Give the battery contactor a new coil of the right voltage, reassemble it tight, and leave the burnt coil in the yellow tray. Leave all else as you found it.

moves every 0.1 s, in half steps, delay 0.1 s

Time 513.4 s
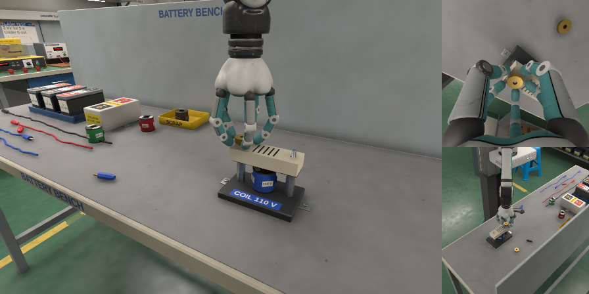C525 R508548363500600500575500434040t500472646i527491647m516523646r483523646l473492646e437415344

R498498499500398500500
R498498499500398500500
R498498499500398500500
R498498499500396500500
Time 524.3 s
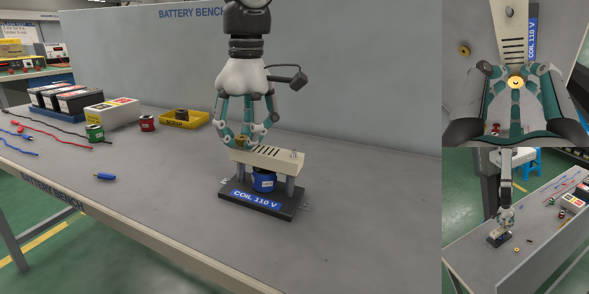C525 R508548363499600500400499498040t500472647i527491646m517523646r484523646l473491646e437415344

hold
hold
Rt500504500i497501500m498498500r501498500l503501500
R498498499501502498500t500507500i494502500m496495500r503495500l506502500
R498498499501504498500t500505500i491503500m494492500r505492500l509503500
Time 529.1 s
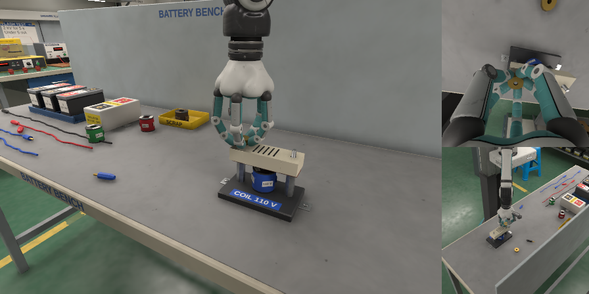C525 R508549363499600500526500403022t500482645i518493645m515512645r493518645l482499645e438415344

R500492500499528497500i470516475m470481475r512469476l535494476
R500492500500544500500i470513476
R498498499500494500500t501522486i469512476m469481475r512469476l535493476
hold
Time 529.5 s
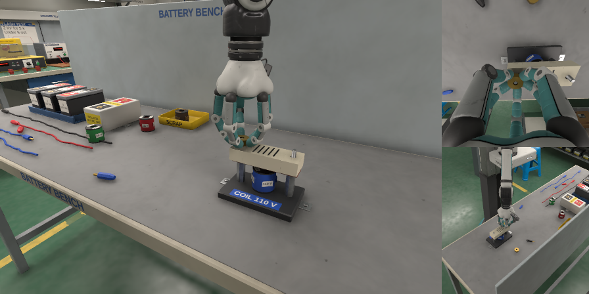C525 R508549363499600500507500400021t500481645i519499645m514512645r492517645l481498645e437415344

hold
Rt501523485i470509477m471481475r515471476l536496475
hold
Rt501517490i478506485m478486484r512479484l528498483
R496498500500502500500t500505498i493502497m493496497r504493497l509499497
R496498500500500500500t500499500i500501500m500501500r499500500l500499500
R496496500498502499500i500501500l500499500
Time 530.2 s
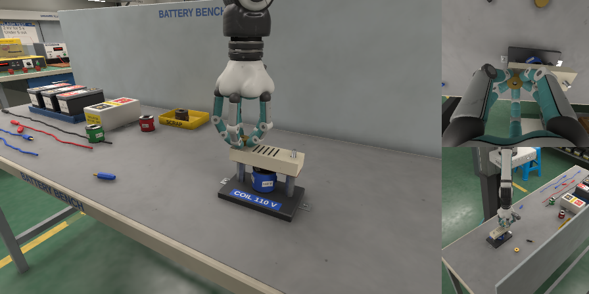C525 R508549363499600500519500402022t500480645i519500645m512514645r490516645l480496646e438415344

Rt500499499i500500499m499501499r499500499l500499499
R496494500i500500499m499500499l500499499
R496488498t500497500i502499499m500502499r498502499l498498499
R498472499t500493501i507495500m503507500r495506500l493496500
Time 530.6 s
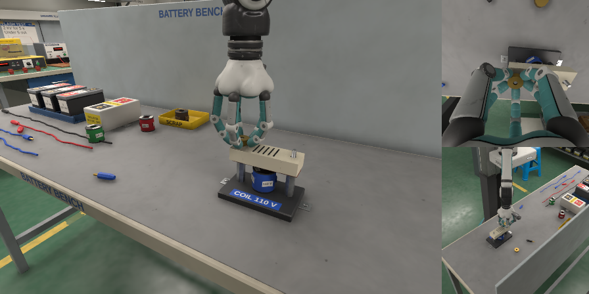C525 R508548363500600499519499402027t500479645i521499645m514516646r488518645l479496646e437415344

R497460501500496500500t500489501i512492500m506512500r493509501l489495501
R501464503500478500500t500487501i513491501m508513501r492510501l488495501
R507476508502456501500t500489500i511493501m507511501r493509501l489495501
R515486515502428501500m504506501
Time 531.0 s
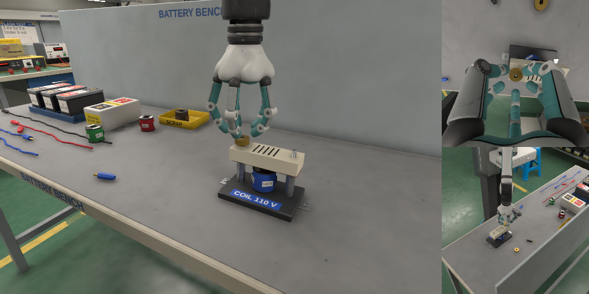C525 R508542363500600499526499403048t500468646i531492645m519526646r482525646l469491646e435412343

R519494519500408500500i503498501
R526498524500400500500
R530502529501398498500r499501500
R534506531503398499500t500499501
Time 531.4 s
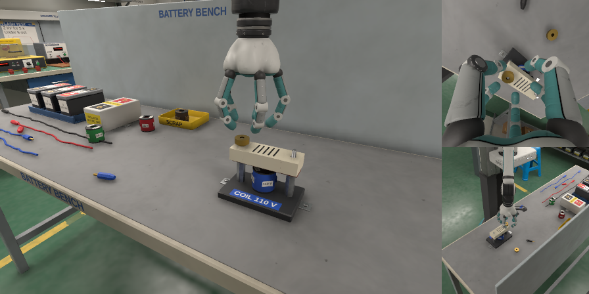C525 R513540368500600499579500438061t500461646i537488646m523531646r477531646l463488647e436414345

R535510532502400501500
R534514534500400500500
R534518534500398500500
R533522533501398498500
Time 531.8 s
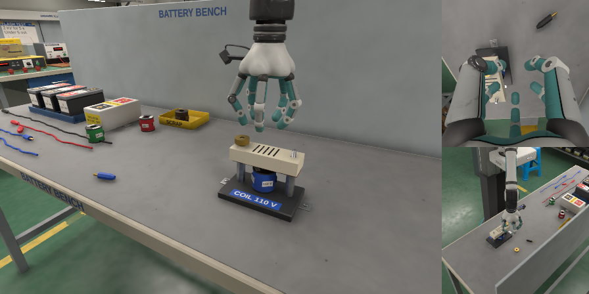C525 R521543375499600500599501511063t500460647i537488647m523531646r477532646l462488647e441422349

R532526530501398498500
R530528529501398498500
R528530528500398500500
R524534524500398500500
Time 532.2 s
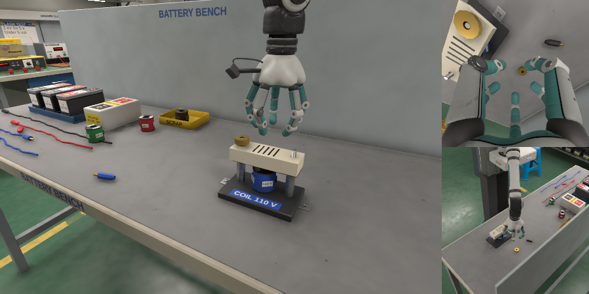C525 R528549382500600500563500578063t500460647i537488647m523531646r477532646l462488647e447433353

R521536520501398498500
R516534517503398499500
R510532512501398498500
R505528507501400498500
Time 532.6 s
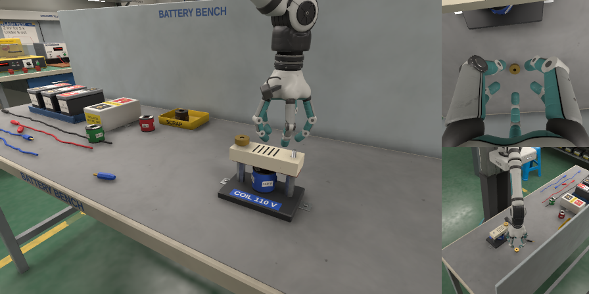C525 R533557387499600500490500599063t500460647i537488647m523531646r477532646l462488647e451444356

R503522504500406500500
R499520502500428500500
R497514501501454498500
R498508499501478498500
